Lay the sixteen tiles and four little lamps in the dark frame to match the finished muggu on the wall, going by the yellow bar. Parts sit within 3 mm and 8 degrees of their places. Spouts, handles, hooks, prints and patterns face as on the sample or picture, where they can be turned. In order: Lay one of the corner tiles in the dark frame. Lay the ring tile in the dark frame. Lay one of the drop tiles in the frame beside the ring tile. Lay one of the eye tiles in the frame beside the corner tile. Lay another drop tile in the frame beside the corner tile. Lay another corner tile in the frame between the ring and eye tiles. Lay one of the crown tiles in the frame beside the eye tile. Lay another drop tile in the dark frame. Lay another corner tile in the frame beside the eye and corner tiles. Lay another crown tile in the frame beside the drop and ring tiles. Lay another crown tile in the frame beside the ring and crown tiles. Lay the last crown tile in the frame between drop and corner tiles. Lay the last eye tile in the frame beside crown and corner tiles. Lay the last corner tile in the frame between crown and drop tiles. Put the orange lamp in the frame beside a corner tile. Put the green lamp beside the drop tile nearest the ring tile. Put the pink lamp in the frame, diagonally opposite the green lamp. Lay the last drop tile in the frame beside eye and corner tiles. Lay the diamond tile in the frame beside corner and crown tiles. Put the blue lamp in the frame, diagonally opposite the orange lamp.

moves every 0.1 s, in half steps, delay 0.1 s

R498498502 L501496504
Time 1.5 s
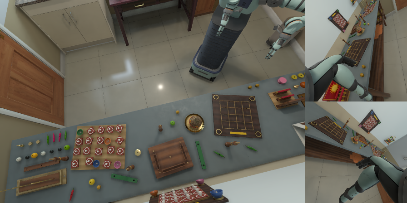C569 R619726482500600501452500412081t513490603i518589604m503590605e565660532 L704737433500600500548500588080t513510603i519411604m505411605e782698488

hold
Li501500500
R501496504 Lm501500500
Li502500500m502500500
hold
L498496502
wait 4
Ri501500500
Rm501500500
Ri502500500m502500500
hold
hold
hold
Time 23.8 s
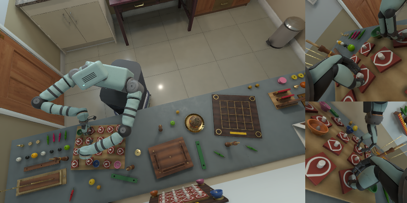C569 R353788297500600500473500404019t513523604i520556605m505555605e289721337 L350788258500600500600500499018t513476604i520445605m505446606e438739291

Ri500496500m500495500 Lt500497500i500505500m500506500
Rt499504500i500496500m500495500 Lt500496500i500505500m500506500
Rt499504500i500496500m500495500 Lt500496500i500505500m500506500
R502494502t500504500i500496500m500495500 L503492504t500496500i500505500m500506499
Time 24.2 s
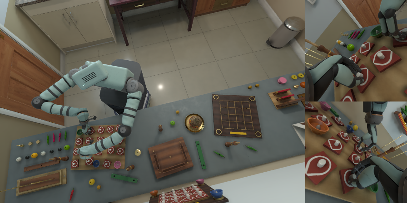C569 R352788297500600500473500404010t513528605i520551605m505549605e289721337 L350788258500600500600500499009t513473605i520450605m505452606e438739291

R502476502t500499500i500496500m500500499 L503472504t500499500i500501500m500502499
R500452502i500496500m500501499 L502446502t500495498i499502499m500502498
R497430494t500505499i500500499m500497499 L510420500500498500500t500490497i499503499m500503498
R493416481500502500500t501511497i499499499m500495499 L520402501500496500500i499503499
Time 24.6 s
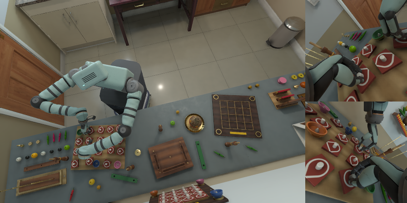C569 R352781297500600500473500404009t513527605i520548605m505548605e289715339 L351780258500600500600500500007t513472605i520452605m505454605e439733290

R483424456500504500500t501508498i500501499m500496499 L538400498502494502500i499504498m500505498e530446496
R472440433500506500500i499498500 L556404494502494502500i499505498
R466456420498506500500 L567410490500494500500m499505498
R463468415498504500500t499506498i499496499m500496498 L571416489500494500500
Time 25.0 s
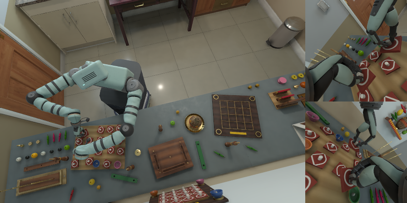C569 R347767285500600500470501405006t514530604i520550605m505547605e288710341 L360759257499600500600501504006t513471604i520452605m506454606e449721289

R461476413498504502500t499507498 L571420489502494500500
R461476415498506502500t499508497 L568424492502496500500
R464478418498506500500m499496498 L556438494502496500500
R466480424498504500500 L540458496
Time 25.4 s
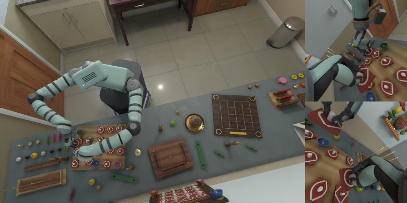C569 R338762266500600501466501406006t513530604i520549605m506547605e291712338 L374743254499600500600501508005t513471604i520452605m505455606e460714291

R473484439498504500500t500508498 L520478499500498498500t500493498i500504499m500503499
R480490459 L506490501t500494498i500503499
R491494481
R497496496
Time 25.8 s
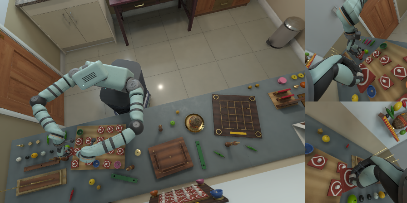C569 R333759254500600501464501407006t513530604i520549605m505546605e294714335 L378739253500600500600500509005t513471604i520452605m505455606e461713291

hold
hold
hold
R502496502
L500498502
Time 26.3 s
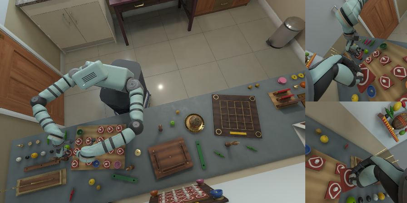C569 R333759254500600500464500407006t513530604i520550605m505546605e294714335 L378739253500600501600500509005t513471604i520451605m505455606e461713291

hold
L501498504
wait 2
B500501501
B498506508
B494515521
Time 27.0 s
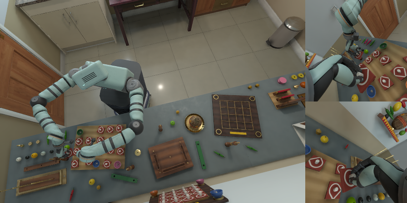C569 R334759253500600500464500407005t513530604i520550605m505546605e296714334 L379739253500600501600500510005t513471604i520451605m505455606e464713292

L509496503 B490525535
B486534548
B483541558
B481547566
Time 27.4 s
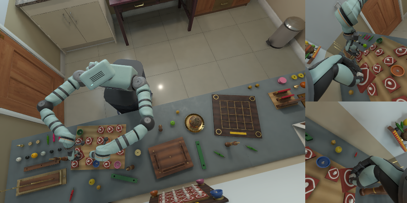C569 R366759248500600500476500403005t513530604i520550605m505546605e322714322 L411739253500600501598500522005t513471604i520451605m505455606e495713304

Rt499507498i499496499m500495498 B479550570
B479550571
B480547568
B481544563
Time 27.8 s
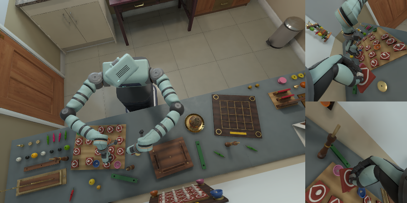C569 R425759248500600500497500400005t513530605i520549605m505546605e366714311 L467739263500600500591500542005t513471604i520451605m505455606e538713330

B484538554
Lt501495499i499504499 B488530542
B492520528
B496510514
